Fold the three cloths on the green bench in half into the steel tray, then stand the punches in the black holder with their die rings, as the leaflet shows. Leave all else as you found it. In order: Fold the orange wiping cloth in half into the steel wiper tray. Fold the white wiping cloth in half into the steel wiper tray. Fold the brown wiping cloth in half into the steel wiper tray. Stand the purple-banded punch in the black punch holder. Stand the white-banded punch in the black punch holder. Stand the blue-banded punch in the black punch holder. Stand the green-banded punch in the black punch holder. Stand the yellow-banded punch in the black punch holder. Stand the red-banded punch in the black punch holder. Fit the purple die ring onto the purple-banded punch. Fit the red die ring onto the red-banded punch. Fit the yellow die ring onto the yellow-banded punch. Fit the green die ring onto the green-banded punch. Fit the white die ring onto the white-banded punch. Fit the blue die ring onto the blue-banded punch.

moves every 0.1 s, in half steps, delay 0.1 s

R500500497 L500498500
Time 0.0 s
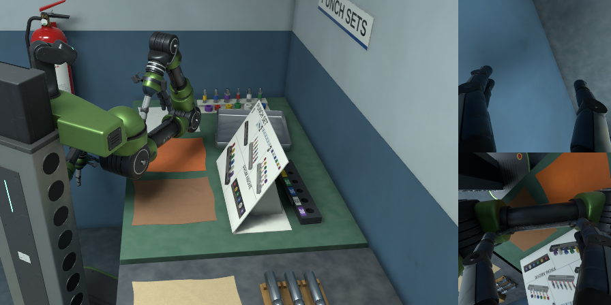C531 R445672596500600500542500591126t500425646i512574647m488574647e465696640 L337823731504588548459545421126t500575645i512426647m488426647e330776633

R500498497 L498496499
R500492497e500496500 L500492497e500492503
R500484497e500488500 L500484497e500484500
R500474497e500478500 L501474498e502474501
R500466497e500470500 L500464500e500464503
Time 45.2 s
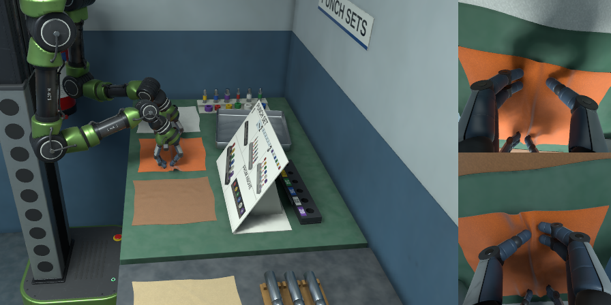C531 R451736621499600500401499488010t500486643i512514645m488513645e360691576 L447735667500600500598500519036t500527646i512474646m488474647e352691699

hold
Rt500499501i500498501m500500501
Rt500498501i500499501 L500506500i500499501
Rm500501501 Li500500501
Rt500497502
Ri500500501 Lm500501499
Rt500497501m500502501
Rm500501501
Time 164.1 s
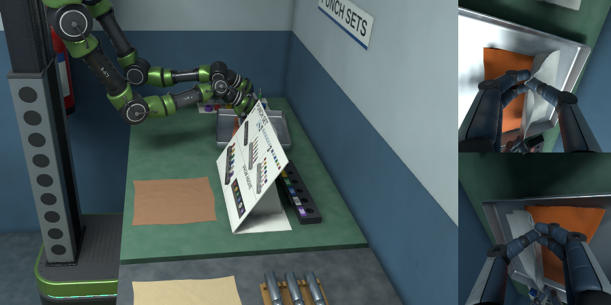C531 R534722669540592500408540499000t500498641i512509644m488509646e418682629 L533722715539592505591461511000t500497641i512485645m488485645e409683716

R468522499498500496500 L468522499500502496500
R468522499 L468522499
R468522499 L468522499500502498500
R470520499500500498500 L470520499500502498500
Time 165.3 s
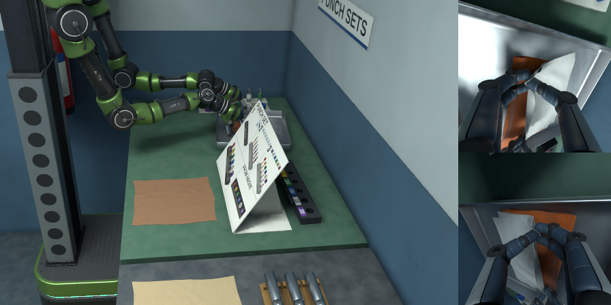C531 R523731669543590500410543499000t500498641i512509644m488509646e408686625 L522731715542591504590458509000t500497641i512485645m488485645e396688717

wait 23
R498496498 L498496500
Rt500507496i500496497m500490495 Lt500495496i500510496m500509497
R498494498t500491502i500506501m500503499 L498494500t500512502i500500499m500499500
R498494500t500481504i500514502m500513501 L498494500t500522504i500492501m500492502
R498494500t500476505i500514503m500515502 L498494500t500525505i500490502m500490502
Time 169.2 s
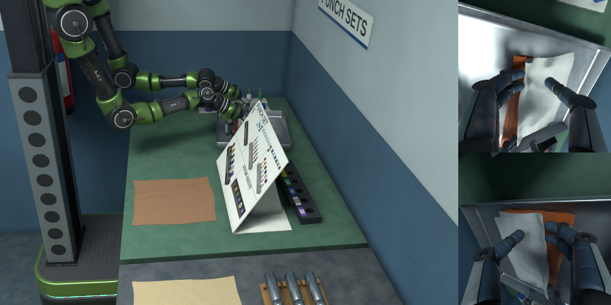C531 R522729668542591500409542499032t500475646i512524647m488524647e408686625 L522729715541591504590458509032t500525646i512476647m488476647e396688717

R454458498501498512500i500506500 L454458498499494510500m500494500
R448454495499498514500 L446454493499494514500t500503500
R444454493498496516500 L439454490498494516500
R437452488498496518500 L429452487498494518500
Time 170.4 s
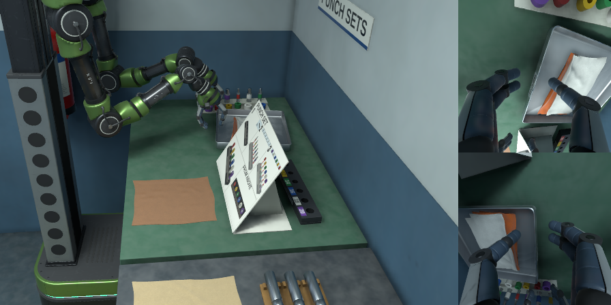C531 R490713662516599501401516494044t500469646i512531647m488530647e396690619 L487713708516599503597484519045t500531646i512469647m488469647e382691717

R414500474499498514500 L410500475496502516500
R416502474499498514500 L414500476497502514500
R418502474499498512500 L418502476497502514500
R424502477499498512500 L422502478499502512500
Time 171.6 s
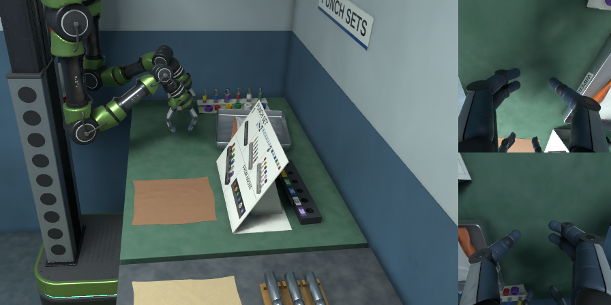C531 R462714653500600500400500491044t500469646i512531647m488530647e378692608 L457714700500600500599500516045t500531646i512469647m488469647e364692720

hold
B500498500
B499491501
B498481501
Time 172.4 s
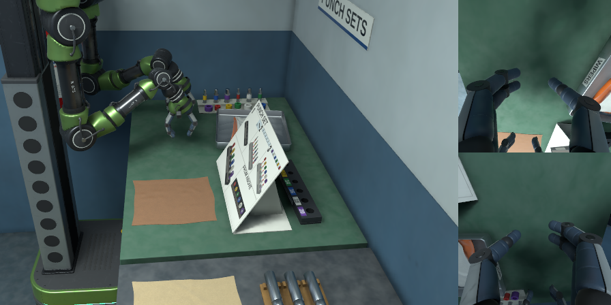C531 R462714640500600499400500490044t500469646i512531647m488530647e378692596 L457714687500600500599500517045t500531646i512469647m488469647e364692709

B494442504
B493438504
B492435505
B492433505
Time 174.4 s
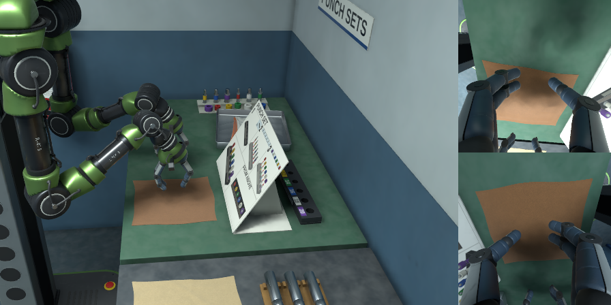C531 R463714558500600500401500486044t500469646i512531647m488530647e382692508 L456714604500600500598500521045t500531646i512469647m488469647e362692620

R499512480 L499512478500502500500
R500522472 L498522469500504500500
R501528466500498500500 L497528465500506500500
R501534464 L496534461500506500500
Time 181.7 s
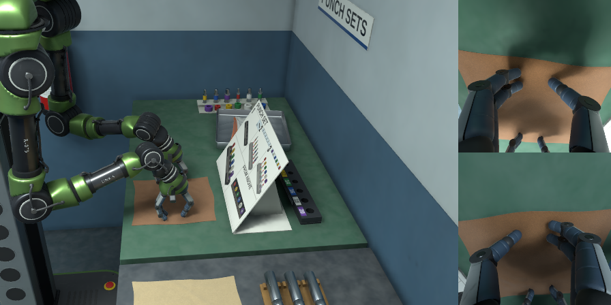C531 R464735546499600500401499484041t500470646i512530647m488526647e372691503 L456735592499600500599501516041t500531645i512470647m488474646e360692621

Rm500495500 Lm500505500
Rm500495500 Lm500505500
Rm500495500 Lm500505500
Rm500495500 Lm500505500
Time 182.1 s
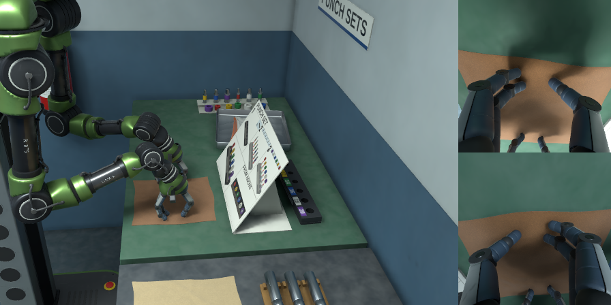C531 R464735546499600500401499484038t500469645i512530647m488520647e372691503 L456735592499600500599501516039t500531645i512470647m488480647e360692621

Rm500494500 Lm500505500
Rt500501500i500499500m500498500 Lm500506500
Rt500510498i500492498m500492497 Lt500495499i500504499m500504498
Rt500519494i500486496m500485494 Lt500486497i500511498m500511496
Rt500525491i500481494m500480492 Lt500477493i500517495m500518493
Rt500520493i500485496m500485495 Lt500477492i500517495m500517494
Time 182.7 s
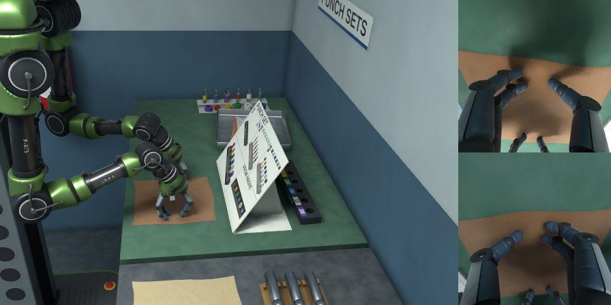C531 R464736546499600500401499484024t500476644i512522645m488513645e372691503 L456735592499600500599501516032t500529645i512474646m488485646e360692621

Rt500512496i500488497m500490497 Lt500484494i500517495m500513495
Rt500507499i500492499m500492499 Lt500491497i500511497m500509497
Rt500506499i500493499m500492498 Lt500493499i500508499m500508498
Rt500507498i500494499m500490497 Lt500493499m500509498
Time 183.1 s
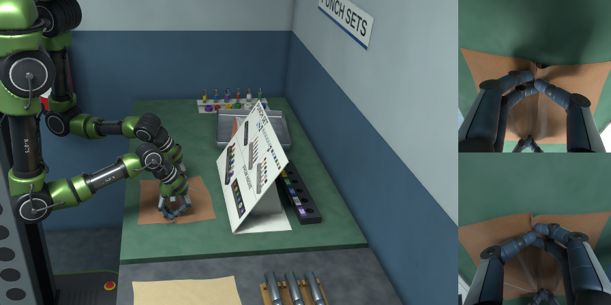C531 R464736546499600500401499484000t500494638i512507641m488501641e372691503 L456736592499600500599501516000t500508638i512492641m488499641e360692621

Rt500508497i500494498m500489496 Lt500492497i500505499m500510497
Rt500509497i500494498 Lt500491496i500506498m500511496
Ri500493498m500489495 Lt500490496m500511495
Rt500510496m500488495 Li500505499m500511495
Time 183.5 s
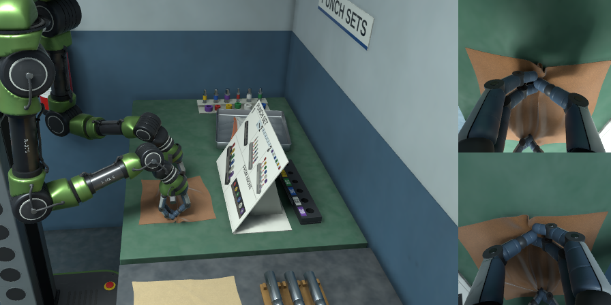C531 R464736546499600500401499484000t500495640i512505642m488499643e372691503 L456735592499600500599501516000t500507640i512496641m488501643e360692621

Ri500492497 Lt500489496i500505499m500512495
Rt500511495m500487494
R500500500i500492497 L498502502t500488495i500506498m500513494
R500494500i500491497 L498496502i500507497
R498486500t500512494m500487493 L498490502t500487494m500514493
R498478500i500491496 L498482500
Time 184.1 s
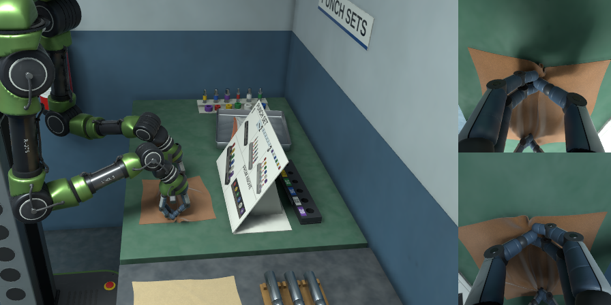C531 R464736546499600500401499484000t500495641i512504643m488498644e372691503 L456735592499600500599501516000t500506641i512498642m488501644e360692621

R498472500m500486493 L498472500i500507497m500514493
R498468500 L498466500
R498464500t500512494 L498464500m500514493
R498470500t500495505i500503504m500502502 L498470500t500488494
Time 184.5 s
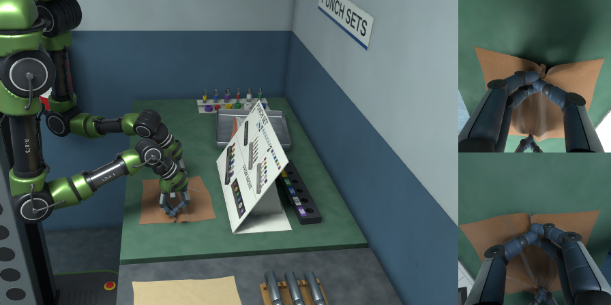C531 R464732546499600500401499484000t500496641i512502643m488498644e373691503 L456732592499600500599501516000t500505641i512498642m488502644e360692621

R498480500m500506502 Li500507497
Rt500497504i500501503
Rt500502502
Rt500503499i500498499m500498499 Lt500487494m500514493
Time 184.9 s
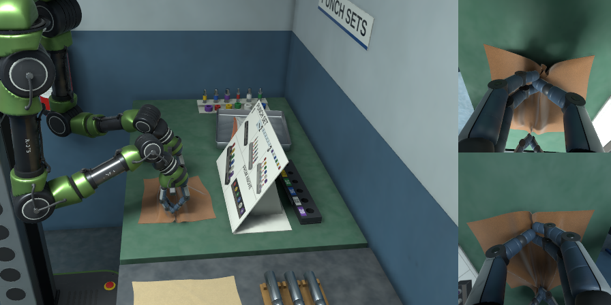C531 R464728546499600500401499484000t500492645i512505646m488502646e373691504 L456728592499600500599501516000t500505641i512499642m488503645e361692620

Rt500504497i500497498m500497498
Rt500494499i500506500m500506500 L498502500i500508496m500515492
R500502502t500484501i500521501m500521501 Lt500487493
Rt500479501i500527501m500527501 L498504500
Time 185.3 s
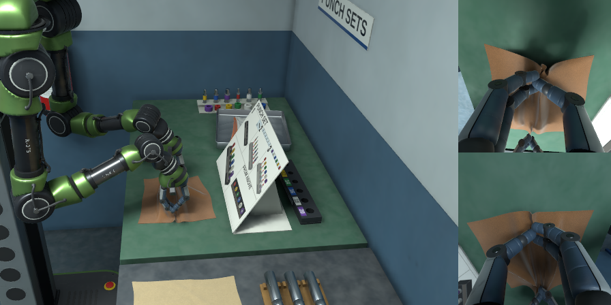C531 R464728546499600500401499484000t500493644i512505646m488504646e373691504 L456728592499600500599501516000t500505642i512499643m488503645e361692620

R499504504t500478501i500522500m500520500 L498506500
Rm500514500 L498506500
R499504504i500506500 L498508500
R502504502m500504500 L498508500
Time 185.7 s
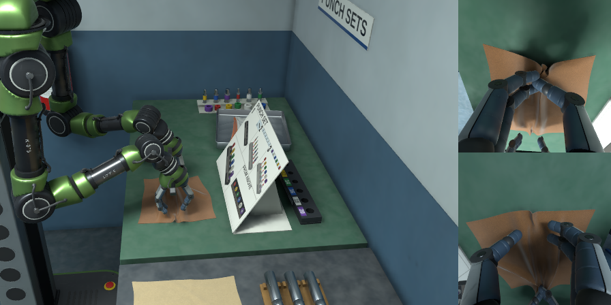C531 R464728547499600500401499484044t500469646i512531647m488529647e374691504 L456729592499600500599501516000t500505641i512499642m488503645e361692621

R502504502i500501500 L498508500
R501504504 L498508500
R499504504500498498500 L498508500
R499504504 L498508500
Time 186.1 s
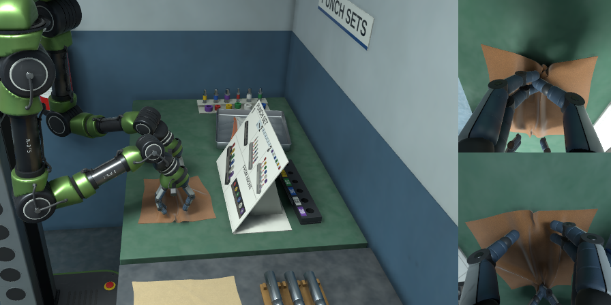C531 R465729547499600500401499484049t500466646i512533647m488533647e374692504 L456730592499600500599501516000t500505641i512499642m488503645e361692621

R500504502 L498506500
R500502502 L498506500
R499502504 L498506502
R499502504
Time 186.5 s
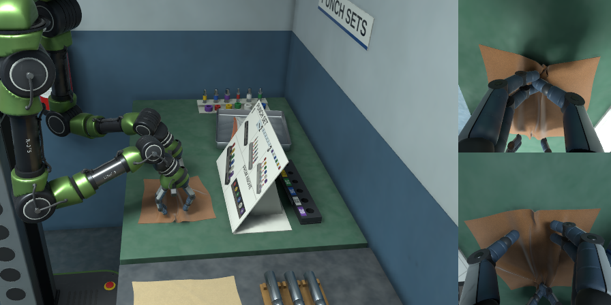C531 R465730548500600500401499484049t500466646i512533647m488533647e374692504 L456732592499600500599501516000t500505641i512499642m488503645e360692621

R500502502 L498504502
L498502500
hold
hold
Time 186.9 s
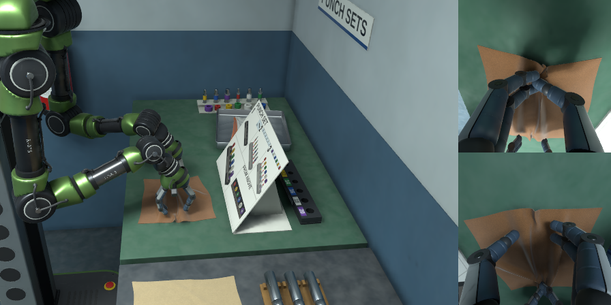C531 R465730548500600500401500484049t500466646i512533647m488533647e374692504 L456732592499600500599501516000t500505641i512499642m488503645e360692621

hold
R498506500
R498516500
R498524500
R498528500
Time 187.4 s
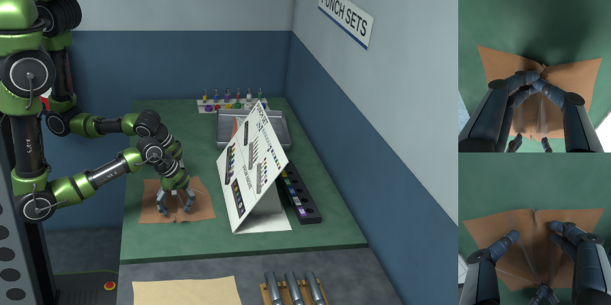C531 R465732548500600500401500484049t500466646i512533647m488533647e374692504 L456733592499600500599501516000t500505641i512499642m488503645e360692621

R498524500
R498518500
R498512502
hold
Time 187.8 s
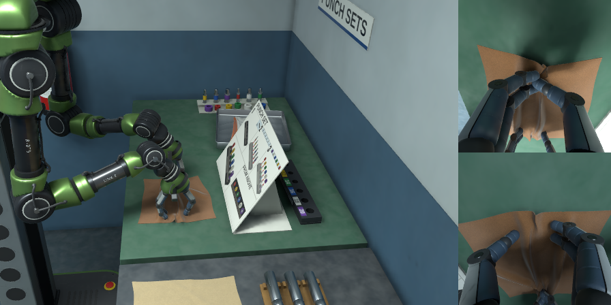C531 R465735548500600500401500483049t500466646i512533647m488533647e374691503 L456733592499600500599501516000t500505641i512499642m488503645e360692621

Rt500499500
R498506500
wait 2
R498504500
hold
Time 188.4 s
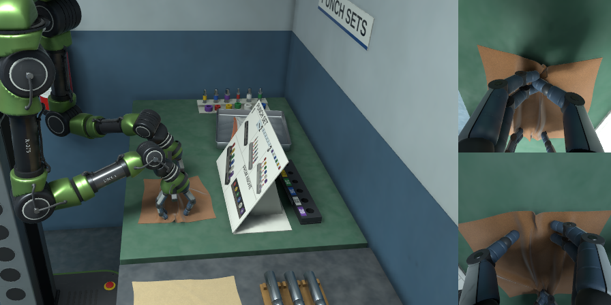C531 R465735548500600500401500483049t500466645i512533646m488533647e374691504 L456733592499600500599501516000t500505641i512499642m488503645e360692621

hold
Rt500501500m500499500
Rt500508498i500494499m500494499
Rt500516496i500488498m500488498
Rt500519495i500485497m500485497
R500504500t500517495i500484497m500482496
Rt500511498i500489498
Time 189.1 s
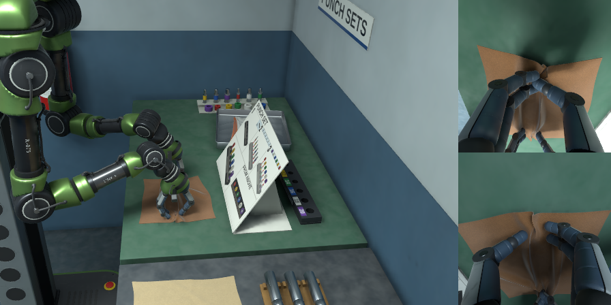C531 R465736548499600500401499483022t500483641i512521644m488523645e374691504 L456733592499600500599501516000t500505641i512499642m488503645e360692621

R498502500t500503501i500495500m500494500
R498502502t500498503i500499501m500499502
R498504502t500496503i500501502m500501502
Rt500496503i500502502m500502502
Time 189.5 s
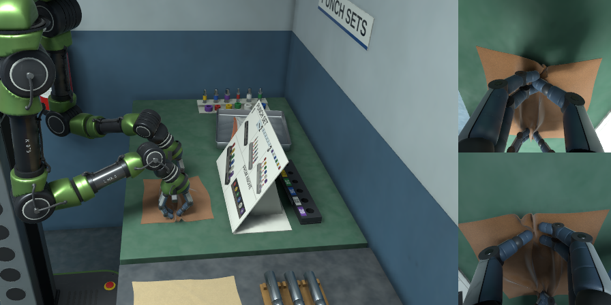C531 R465736548500600500401500484009t500488642i512515644m488514644e374691503 L456733592499600500599501516000t500505641i512499642m488503645e360692621

R498506500t500496502
Rt500496502i500502502m500503502
R498506500
Rt500493502i500504502m500505502
R498506500t500490502i500507502m500508502
Rt500489502i500509502m500509502
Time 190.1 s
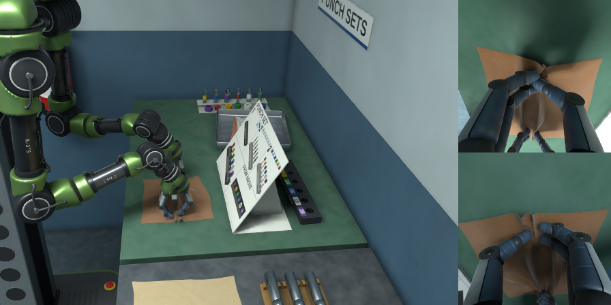C531 R465736548500600500401500484012t500486643i512515645m488514645e374691504 L456733592499600500599501516000t500505641i512499642m488503645e360692621

R498504500t500489502i500510502m500510502
Rt500490502i500510502m500510502
Rt500491502i500510502m500510502
R496506499t500491502i500509502m500509502
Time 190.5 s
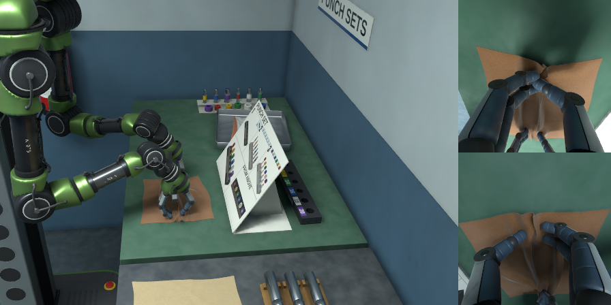C531 R466735548500600500401500484025t500478644i512520645m488520645e374691504 L456733592499600500599501516000t500505641i512499642m488503645e360692621

Rt500496501i500504501m500504501
R496506499t500506499i500495500m500495500
Rt500515495i500489497m500489497
Rt500521492i500484495m500484495
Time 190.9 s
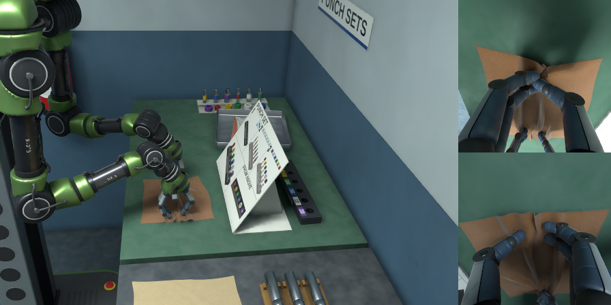C531 R465735548500600500401500484026t500478644i512521646m488521646e374691504 L456733592499600500599501516000t500505641i512499642m488503645e360692621

R498504500t500518493i500483495m500484495
Rm500489497
R498500500t500504500i500494499m500494499
R498502500t500500501i500497500m500497500
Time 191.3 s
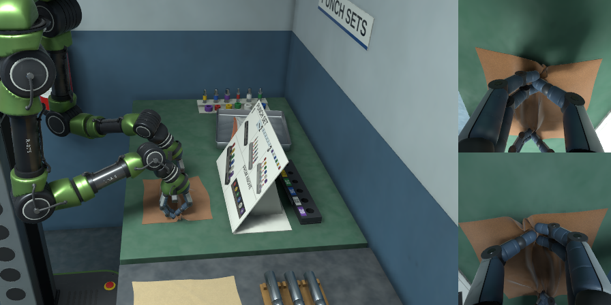C531 R465736548500600500401499484000t500494639i512508643m488509643e374691503 L456733592499600500599501516000t500505641i512499642m488503645e360692621

R498504500t500498503i500500501m500500501
R498506500t500496503i500501501m500501501
Rt500495504i500503502m500503502
Rt500495502
Rt500496502
R498506500
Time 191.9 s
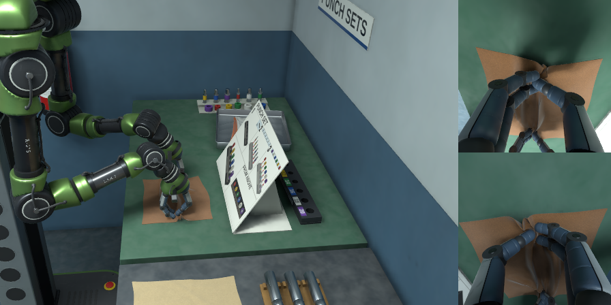C531 R465736548500600500401500484000t500491642i512509644m488509644e374691503 L456733592499600500599501516000t500505641i512499642m488503645e360692621

Rt500499501i500500501m500500501
Rt500505498i500495499m500495499
Rt500512495i500490497m500490497
R498504500
Rt500513494i500489496m500489496
Rt500515492i500488495m500488495
hold
R498506500i500488495m500488495
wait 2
R498500500i500488495 L500496500
R498496500 L500492500
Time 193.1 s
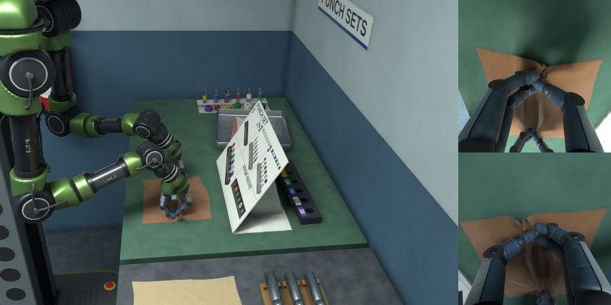C531 R465736548500600500401500484000t500493642i512507644m488507644e373691503 L456733592499600500599501516000t500505641i512499642m488503645e360692621

R500490500 L500486500
R498482500i500488495m500488495 L498484500
R498476500 L498482500
R498474500 L498480500
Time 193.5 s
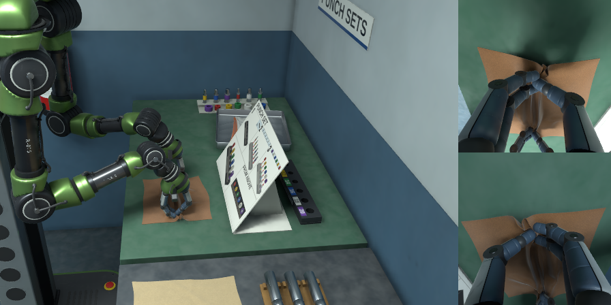C531 R465735548500600500401499484000t500493642i512506644m488506644e374691504 L456731592499600500599501516000t500505641i512499642m488503645e361692621

R498474500 L498478500
R500472500t500516492 L498478500
R498470500 L498476500
R498470500 L498476500
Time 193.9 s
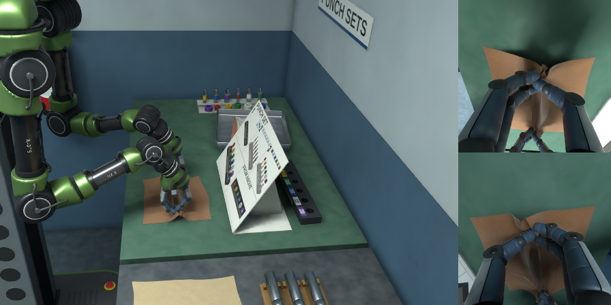C531 R465731548500600500401500484000t500493642i512506644m488506644e374692504 L456728592499600500599501516000t500505641i512499642m488503645e361692620

R498470500m500488495 L498476500
R498470500i500487494 L498476500
R500472500 L498478500
R498474500 L498478500
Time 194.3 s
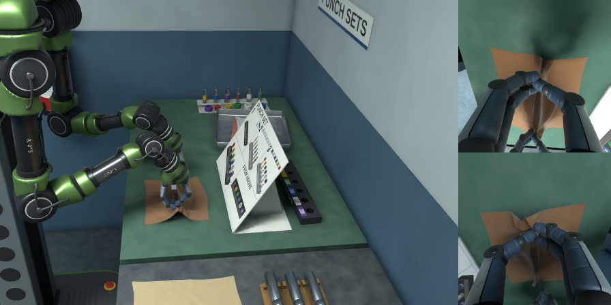C531 R465726548500600500401500484000t500493642i512506644m488506644e375692504 L456724592499600500599501516000t500505641i512499642m488503645e362692620

R498482500 Lm500512492
R498490500 Lm500510493
hold
hold
